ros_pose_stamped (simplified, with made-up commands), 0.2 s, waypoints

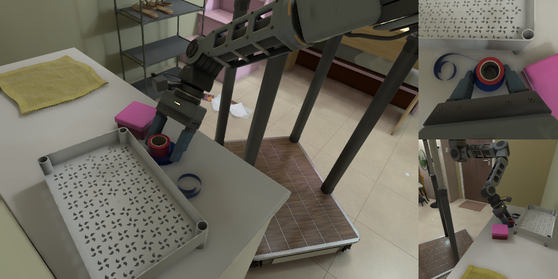R 375 -642 20, 39 -45 -80, -76 -65 0, 66. Camera 828 -677 456, -72 22 -66, 21 97 10
pose: {position: {x: 0.3753, y: -0.6421, z: 0.0196}, orientation: {x: 0.862, y: -0.397, z: 0.287, w: 0.130}}
gripper: {position: 0.0656}

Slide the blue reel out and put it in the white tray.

pose: {position: {x: 0.3641, y: -0.6284, z: 0.0217}, orientation: {x: 0.862, y: -0.397, z: 0.287, w: 0.130}}
gripper: {position: 0.0638}
